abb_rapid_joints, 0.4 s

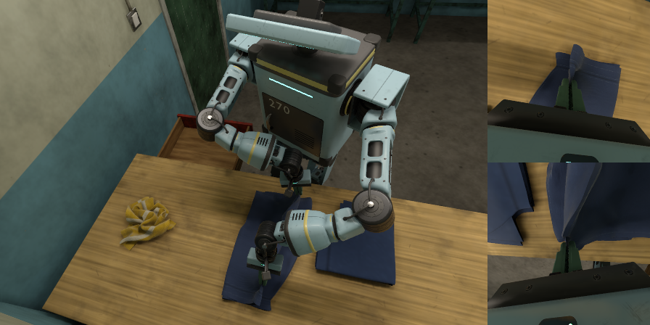R joints 87 -8 -109 102 79 -65 79, 210 137 909, -10 15 -98, 54 -82 -19, 3. L joints 86 32 -107 83 56 -64 90, 562 229 884, 39 17 -91, 42 -91 1, 3. Torso joints 520. Base. Camera 722 406 1893, -40 -44 -80, -64 76 -10
T_ROB_R: MoveAbsJ [87.3,-8.0,-108.8,101.9,79.3,-64.6,78.7], vmax, fine, tool0;
T_ROB_R: g_MoveTo 2.9;
T_ROB_L: MoveAbsJ [85.9,31.9,-106.9,83.0,55.7,-63.8,90.3], vmax, fine, tool0;
T_ROB_L: g_MoveTo 3.3;
Set_torso [520.3];
Set_base [0.0,0.0,0.0];

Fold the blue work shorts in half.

T_ROB_R: MoveAbsJ [83.3,-12.6,-111.7,96.3,76.1,-63.8,80.4], vmax, fine, tool0;
T_ROB_R: g_MoveTo 1.0;
T_ROB_L: MoveAbsJ [83.6,32.8,-107.1,82.1,54.4,-61.8,90.0], vmax, fine, tool0;
T_ROB_L: g_MoveTo 1.8;
